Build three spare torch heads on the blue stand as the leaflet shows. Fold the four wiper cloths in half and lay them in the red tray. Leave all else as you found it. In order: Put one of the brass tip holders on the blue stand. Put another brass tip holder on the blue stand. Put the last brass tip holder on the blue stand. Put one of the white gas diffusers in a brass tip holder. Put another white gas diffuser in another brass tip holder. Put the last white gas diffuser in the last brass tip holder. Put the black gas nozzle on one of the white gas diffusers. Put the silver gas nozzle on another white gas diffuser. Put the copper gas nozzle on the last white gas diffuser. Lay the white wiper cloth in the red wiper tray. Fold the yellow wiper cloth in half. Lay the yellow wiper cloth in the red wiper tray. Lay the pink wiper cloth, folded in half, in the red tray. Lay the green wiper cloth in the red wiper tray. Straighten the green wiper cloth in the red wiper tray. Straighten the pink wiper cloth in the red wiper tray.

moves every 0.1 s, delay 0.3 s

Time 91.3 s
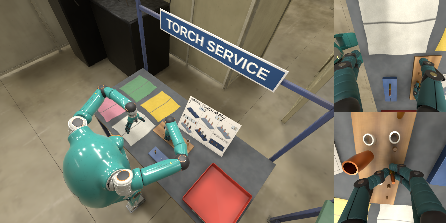C554 R501820418500600500447500415000t500491645i512505646m488512647e516753345 L437795431500600500576500565126t500575645i512426647m488426647e380749477

hold
hold
hold
hold
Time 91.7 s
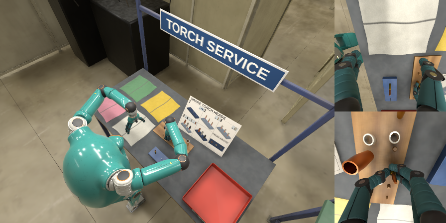C554 R500820418500600500447500415000t500492645i512505645m488512647e516753345 L437795431500600500576500565126t500575645i512426647m488426647e380749477

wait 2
R500499500
R500498500
R500497500
R500497500
R500497500
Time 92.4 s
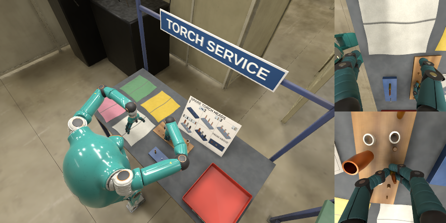C554 R500820418500600500447500415000t500492645i512505645m488512647e516753345 L437795431500600500576500565126t500575645i512426647m488426647e380749477

R500497500
hold
hold
hold
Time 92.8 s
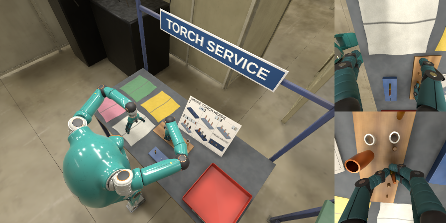C554 R500819418500600500447500415000t500492645i512505645m488512647e516753345 L437795431500600500576500565126t500575645i512426647m488426647e380749477

R500491500
R500482499
R497479496498502502500
R494482493496503503500
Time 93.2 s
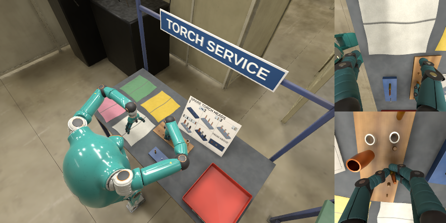C554 R500817418500600500447500415000t500492645i512505645m488512647e517752345 L437795431500600500576500565126t500575645i512426647m488426647e380750477

R492487489495503503500
R491491485495504503500
R492494482497504502500
R493496480499503501500
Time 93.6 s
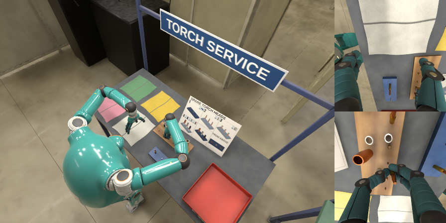C554 R498809415497600495444494417000t500492645i512505645m488512647e517748344 L437795431500600500576500565126t500575645i512426647m488426647e380749477

R494498479499503501500
R495498478499503500500
R496498479500503500500e505494481
R497499479500503500500t500505498i500501500m500492497
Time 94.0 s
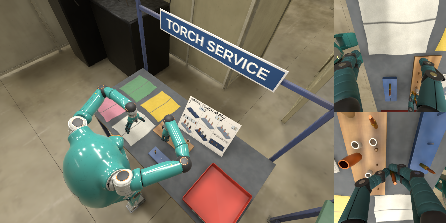C554 R495807406494600493440491421000t500492645i512505645m488512647e519747338 L437795430500600500576500565126t500575645i512426647m488426647e380749477

R497499479500502500500
R497499478500502500500
R497499478500503500500
R496499479499503501500
